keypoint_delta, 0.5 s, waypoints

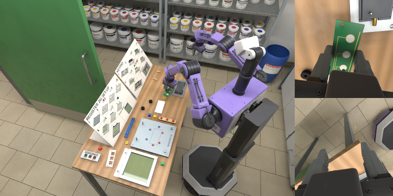R 378 1189 1410, 0 100 0, 70 0 -72, 62. L 119 1247 1075, 0 100 0, 83 0 -56, 43. Base. Camera 1321, -3 78 63, 100 4 0

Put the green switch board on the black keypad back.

R500500500 L598524579499501521500500484
